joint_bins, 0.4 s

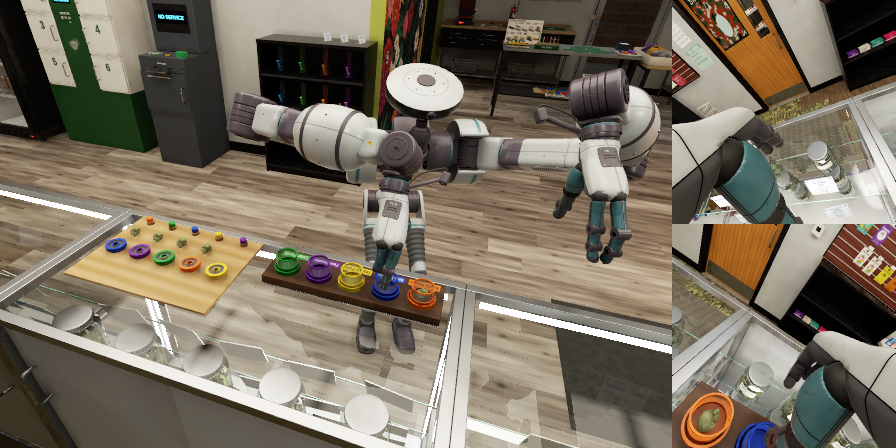R joints -17 138 70 105 81 -82 81, 783 -168 123, 0 -1 -100, 94 -34 0, 39, tips 21 17 153, 22 99 155, 8 54 93. L joints 146 39 -73 87 76 -95 45, 832 173 264, 0 0 -100, -100 0 0, 119, tips 21 14 152, 30 -130 154, 6 -130 154. Torso joints 281. Base. Camera 1462 -301 678, -84 2 -54, 1 100 2

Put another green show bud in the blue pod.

136 91 124 150 121 122 119 84 128 128 128 128 128 128 128 128 128 128 128 128 128 128 128 128 255 128 128 128 128 128 128 128 128 128 128 128 128 128
